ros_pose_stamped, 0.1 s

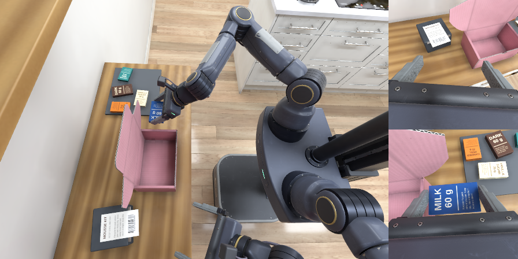R 601 -161 981, 68 -3 -73, -4 -100 0, 91. L 475 242 1070, 76 -31 -58, -38 -93 0, 110. Base. Camera 502 222 1614, -7 -43 -90, -100 1 7
right_pose: {position: {x: 0.6010, y: -0.1615, z: 0.9812}, orientation: {x: 0.931, y: -0.019, z: 0.364, w: 0.007}}
right_gripper: {position: 0.0910}
left_pose: {position: {x: 0.4754, y: 0.2423, z: 1.0695}, orientation: {x: 0.871, y: -0.170, z: 0.452, w: 0.087}}
left_gripper: {position: 0.1100}
base: {forward: 0.0000, left: 0.0000, turn_left: 0.000}

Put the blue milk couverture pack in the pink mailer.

right_pose: {position: {x: 0.6042, y: -0.1067, z: 0.9826}, orientation: {x: 0.937, y: -0.012, z: 0.349, w: 0.001}}
right_gripper: {position: 0.0830}
left_pose: {position: {x: 0.4754, y: 0.2425, z: 1.0694}, orientation: {x: 0.871, y: -0.171, z: 0.453, w: 0.088}}
base: {forward: -0.0001, left: -0.0002, turn_left: 0.000}
